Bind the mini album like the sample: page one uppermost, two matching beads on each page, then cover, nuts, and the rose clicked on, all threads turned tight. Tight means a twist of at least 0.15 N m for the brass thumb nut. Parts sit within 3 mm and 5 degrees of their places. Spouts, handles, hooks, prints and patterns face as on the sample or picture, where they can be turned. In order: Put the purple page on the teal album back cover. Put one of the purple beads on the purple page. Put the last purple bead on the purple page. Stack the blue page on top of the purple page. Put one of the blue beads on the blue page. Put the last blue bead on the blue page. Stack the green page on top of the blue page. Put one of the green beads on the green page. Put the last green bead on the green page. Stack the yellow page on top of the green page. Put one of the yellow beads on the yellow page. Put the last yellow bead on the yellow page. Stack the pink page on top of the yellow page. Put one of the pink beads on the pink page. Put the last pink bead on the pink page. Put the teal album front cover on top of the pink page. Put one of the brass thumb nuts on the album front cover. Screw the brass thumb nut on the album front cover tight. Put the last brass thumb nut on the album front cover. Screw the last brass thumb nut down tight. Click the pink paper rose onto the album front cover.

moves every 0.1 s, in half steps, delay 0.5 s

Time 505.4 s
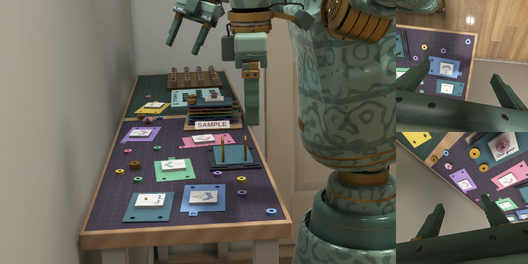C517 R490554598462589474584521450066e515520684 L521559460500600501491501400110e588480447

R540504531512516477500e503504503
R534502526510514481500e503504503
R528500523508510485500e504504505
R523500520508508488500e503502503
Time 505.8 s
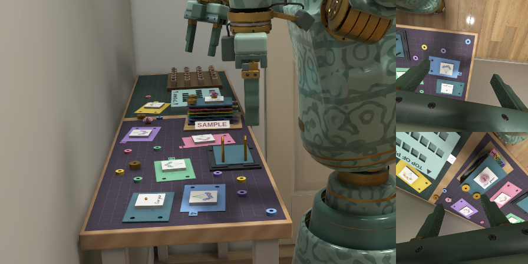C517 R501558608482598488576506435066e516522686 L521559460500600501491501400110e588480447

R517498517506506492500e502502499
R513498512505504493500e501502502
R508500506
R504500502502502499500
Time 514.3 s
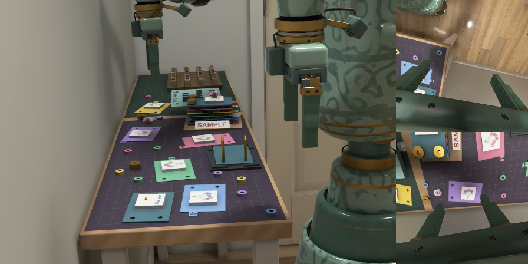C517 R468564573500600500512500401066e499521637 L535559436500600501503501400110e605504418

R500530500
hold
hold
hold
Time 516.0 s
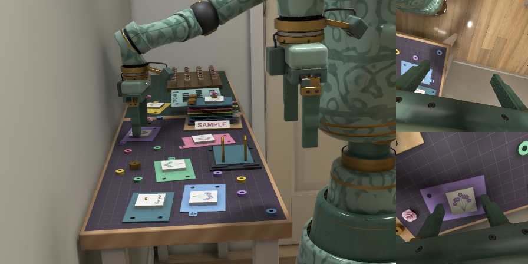C517 R460599570500600500488499401066e503537629 L534559436500600501503501400110e605504418

hold
R500498500
hold
R500498500498500501495
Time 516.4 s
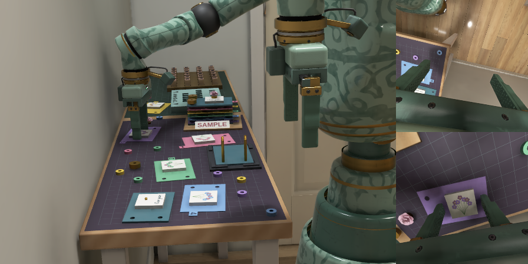C517 R461600570500600499488499401066e503538629 L535559436500600501503501400110e605504418

hold
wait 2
R503474497500490500500 L490500519498500501460
R506448495500474500500 L480498541498500501460
R519434489503452500500 L470498566498500501460
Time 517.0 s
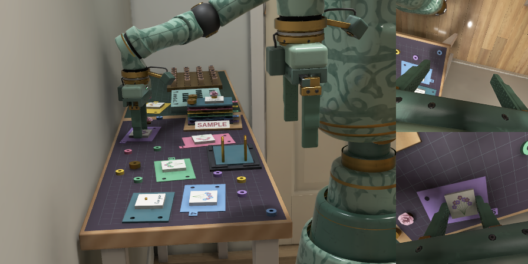C517 R461600570499600499488499401048e504538629 L535559436500600501503501400110e605504418

R531432481502432499500 L461498584500502500460
R540444473502420499500e495488497 L455502592500502500467e409476499
R545460469502414499500 L455506592e403474505
R549474468502414499500 L458520586501500502500e403478513
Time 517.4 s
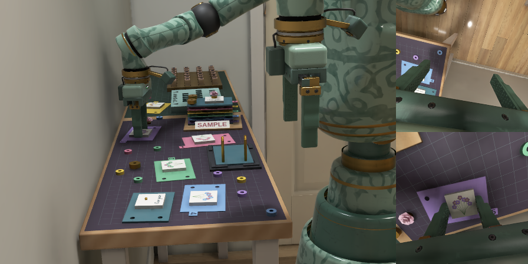C517 R461596569499600499494499400048e503536630 L533559439499600500503500400086e602503417

R551480467500414500500 L463540582e405492519
R549486468500416500500 L470562566
R548490467502416499500 L477580549
R549494468502416499500 L487590530
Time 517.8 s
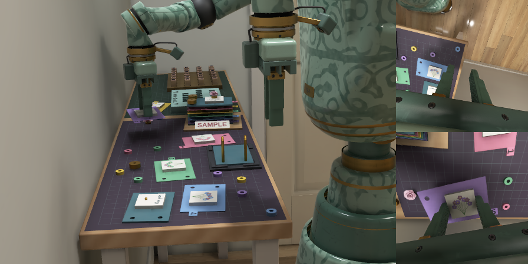C517 R468584565499600499542500409048e501533630 L525559456499600499503499400028e584498417

R551496467499416498500 L493590517501502502500
R549498468500416500500e506520473 L498574507
R549498468502416499500e508522469 L500552503
R549500468502416499500 L502528499
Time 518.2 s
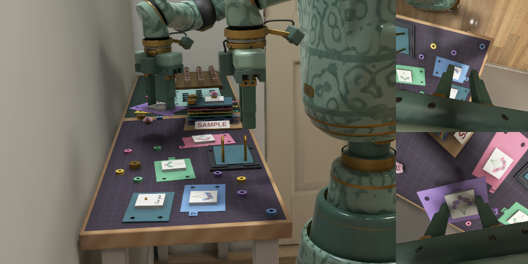C517 R478580558499600500588501452048e501534627 L518569472499600500503500400028e566499421

R549500468500416500500 L502510499
R549500468499416498500
R549500468499416498500e510522465
R549500468500416500500e513524463
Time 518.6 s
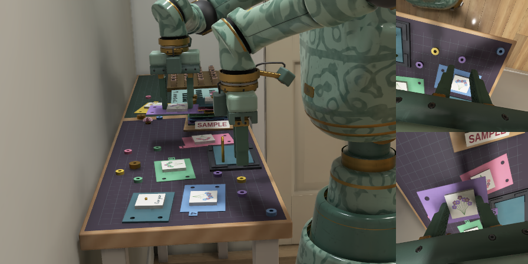C517 R488579551499600500599501512048e502537621 L516586476499600501502501400028e560506423

R551498467500416500500e514522461
R548498469500418500500e511512464
R543500470500424500500e502500469
R536500477499438498500
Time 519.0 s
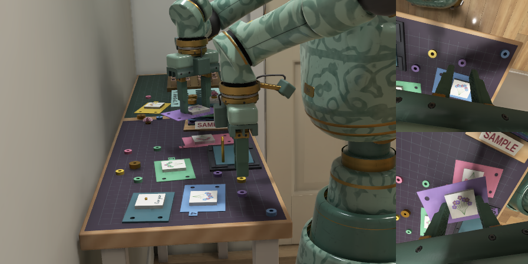C517 R499579544500600500574500567048e504541615 L516589476499600501502501400028e560507423

R525498483499458498500
R512500492500478500500
R504500499
hold
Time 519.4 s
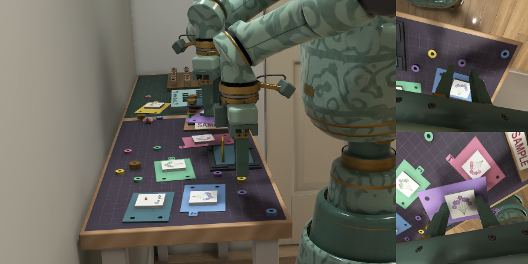C517 R509579538500600500522500598048e506543607 L516588476499600501502501400028e560507423

hold
R505502485
R509504468
R510508460
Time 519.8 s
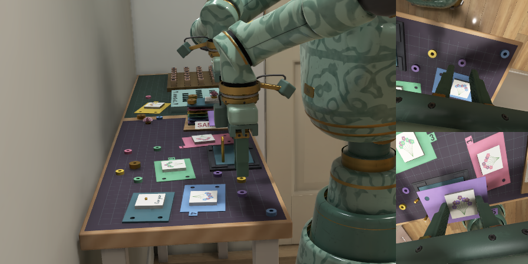C517 R513579535500600500495500600048e506544605 L516589476499600501502501400028e560507423

R508510461
R507514475
R505514488
R502514496e514520498
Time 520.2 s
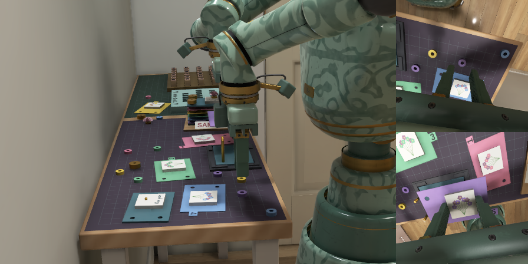C517 R514580533500600500495500600048e507544602 L516589476499600501502501400028e560507423

R500512500
R501508502
hold
hold
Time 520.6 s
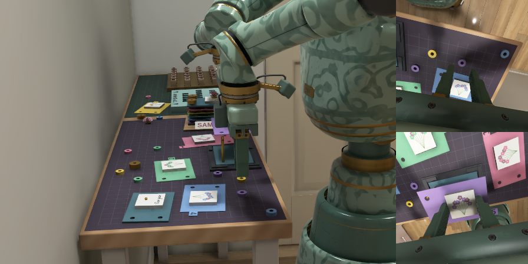C517 R515582526500600500496500600048e509546596 L516589476499600501502501400028e560507423

hold
R500510500 L500514500499500498500
R501524502 L500528500
R501534502 L501540502
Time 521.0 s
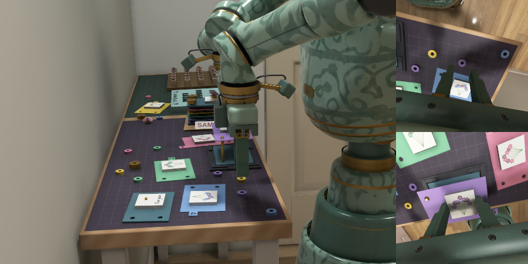C517 R515585526500600500496500600048e511548596 L516589476499600501502501400028e560507423

R500536500 L500542500
R500536500 L501536502
R502536499 L500526500498500501484
R501528502e523522502 L500512500
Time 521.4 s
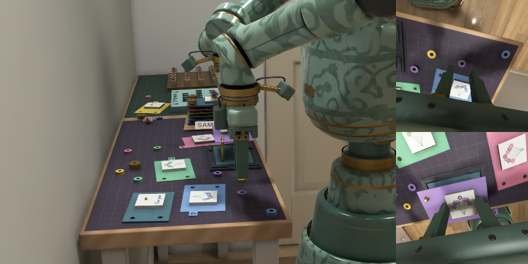C517 R515587526500600500496500600048e512550597 L516591476500600500502500400028e559508424

R501516502
R500508500
hold
L500500500500500500496
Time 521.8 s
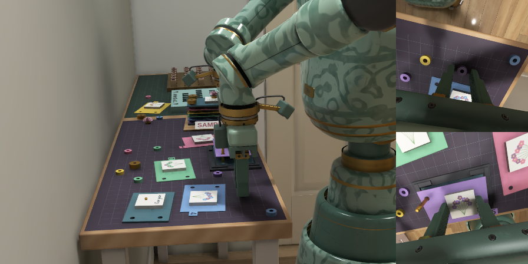C517 R515595526500600500496500600048e516555597 L516599476499600500502500400027e558512425

hold
hold
hold
R501502502500500500511
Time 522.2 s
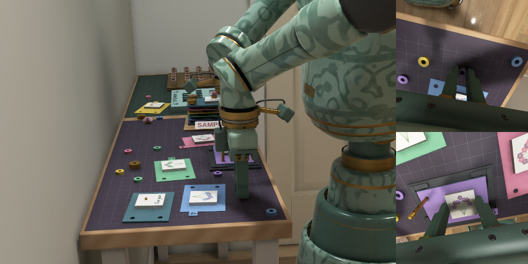C517 R515597526500600500496500600048e519557597 L516600476499600500502500400016e558512425

hold
hold
R500498500
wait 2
R500488500
R500466500
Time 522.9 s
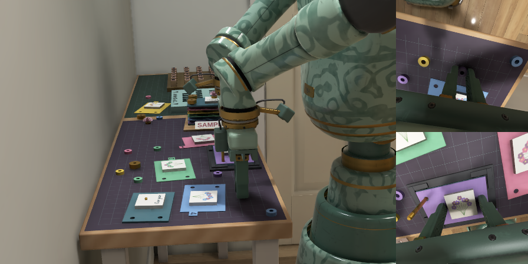C517 R515597526500600500496500600059e519557597 L516600476499600500502500400016e558512425

R500444500
R500430500
R487426498 L501488502
R464430495e464446489 L501468502
R436444490500500497470e468448488 L501440507
R409466486e475456487 L502418517
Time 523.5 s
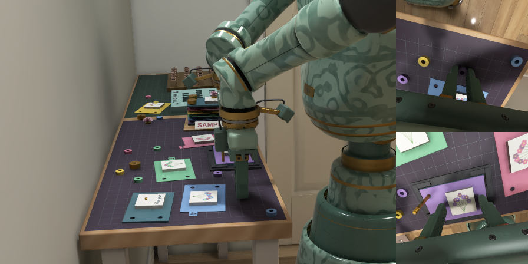C517 R515591526500600500496500600059e515553597 L516600476499600500502500400016e558512425

R395486485500500500500 L503414537502500499500
R389496485 L507424560
R403500486 L510444582
R428500491 L512468593e427476544
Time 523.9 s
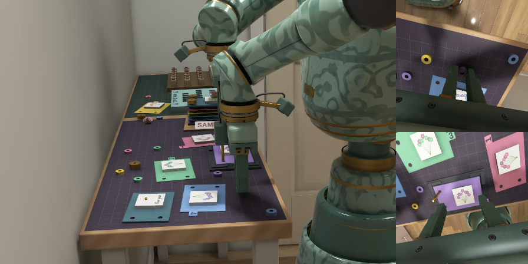C517 R508577525500600500495500600054e507542595 L516593476499600500502500400016e559509424

R454500495 L513486600500500500500
R480500499 L514496599
L512498587
L510500566
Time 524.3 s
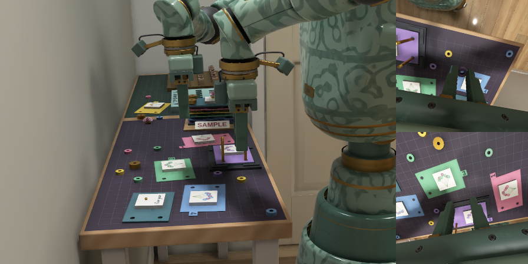C517 R486575521501600500495500600029e506536589 L517578487499600500502500400016e553502427

L506500540
hold
hold
hold
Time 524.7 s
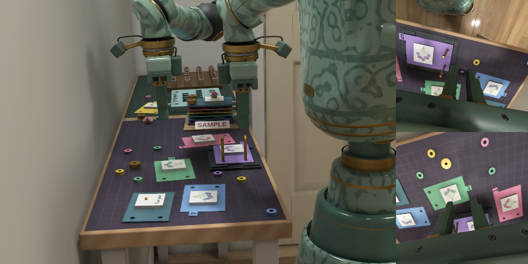C517 R480575520501600500495500600029e506535587 L520576507499600499502499400016e536500440

hold
L503512503
L502524506
L501528504
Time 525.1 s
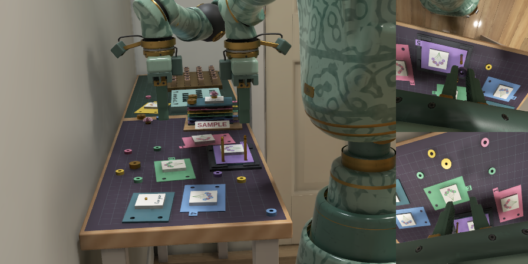C517 R480575520500600500495500600029e506535587 L521576512499600500502500400016e533500444

L501526502
L503520500
L500514500
L500510500
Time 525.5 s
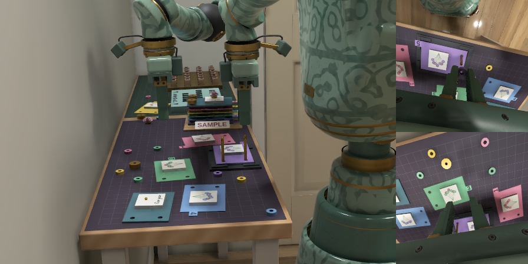C517 R480575520500600500495500600029e506535587 L521579513499600500502500400016e532502444

L500510500
hold
hold
hold
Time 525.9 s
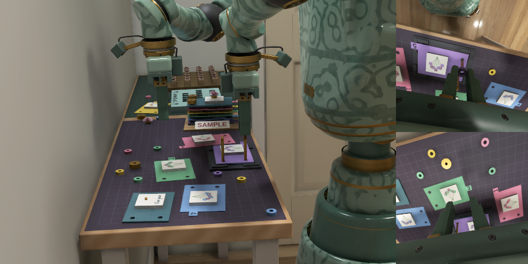C517 R480575520500600500495500600029e506535587 L521583513499600500502500400016e532505445

hold
hold
L503498500
hold
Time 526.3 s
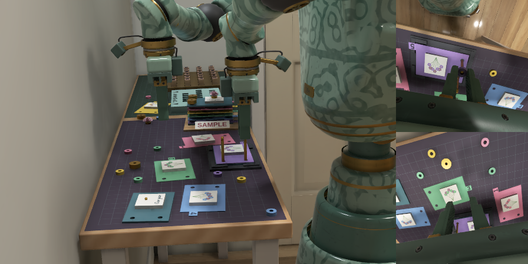C517 R480575520500600500495500600029e506535587 L521585513499600500502500400016e532506445

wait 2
L501510502
L501522502
L501534502
L500536500
L500536500
L500532500
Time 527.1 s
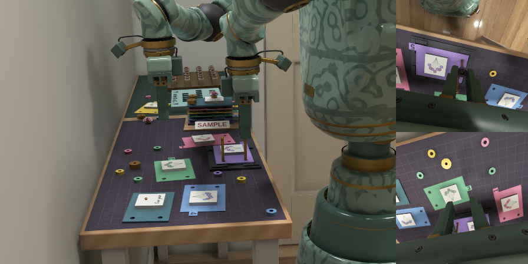C517 R480575520500600500495500600029e506535587 L521585513499600500502500400016e532506445

L502526499
L503518500
hold
L500502500
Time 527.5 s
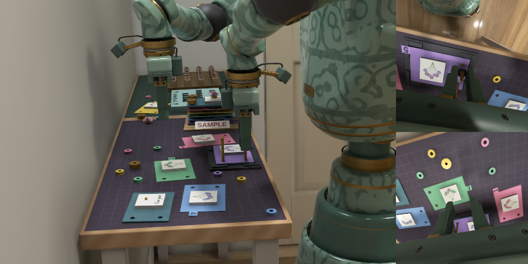C517 R480575520500600500495500600029e506535587 L521592513499600500502500400016e532512446

hold
hold
L500500500500500500510
L500500500500500500509
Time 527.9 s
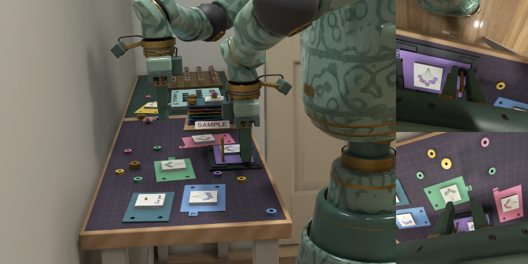C517 R480575520500600500495500600029e506535587 L521597513499600500502500400016e532515446

hold
hold
hold
hold
L500486500
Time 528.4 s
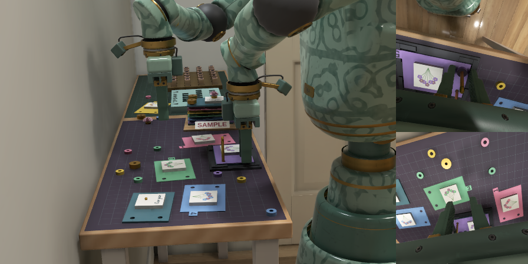C517 R480575520500600500495500600029e506535587 L521597513499600500502500400025e532515446

L500464500
L501444502
L500432503
L494428487
L484434461500502500500
L474450433500502500540
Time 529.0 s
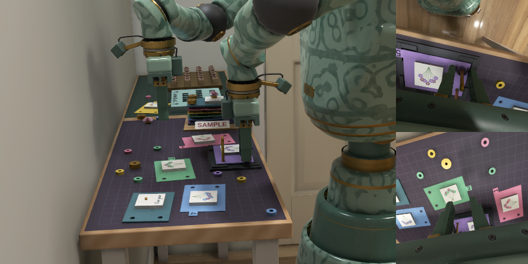C517 R480575520500600500495500600029e506535587 L521593513499600500502500400025e532512446

L465468411500504500540
R505500496500508500500 L462484398500504500540
R512500490500522497500 L461492394500504500540
R525498481499540496500 L459496392499504498540
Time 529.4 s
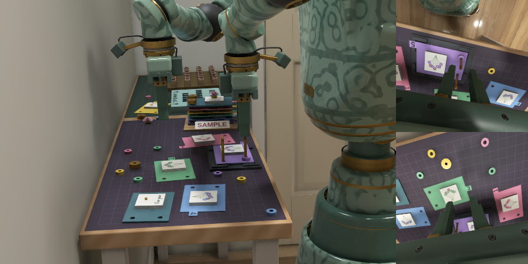C517 R480575521500600500495500600029e506535587 L519579510499600500501500400025e535502442

R538498470498558494500 L459500392497506500521
R545498463499570493500 L459500395
R547498462498574491500e510502481 L462500398498504501500
R547500462496576493500 L467500410498504501500
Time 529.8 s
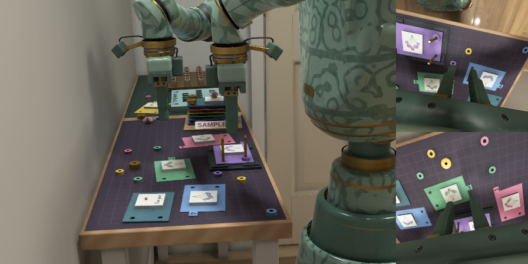C517 R481575519501600500502500600029e506535586 L511575490499600501499501400045e549500429

R548502461493576492500 L475500432
R548504461492578494500 L485498458498502501500
R548510461492578494500 L493500482
R545526463493574495500
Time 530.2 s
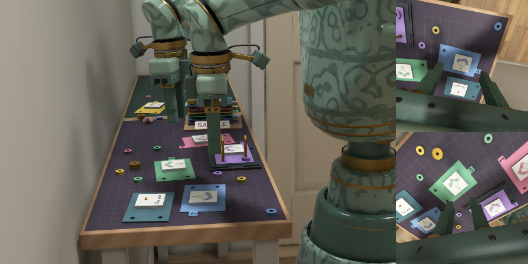C517 R490575512505600497548500588029e507534583 L502575467499600500495500400066e559501424

R541544467492572497500e527538495
R532552475493560498500 L501498502
R519550489496540498500
R507534496497520500500
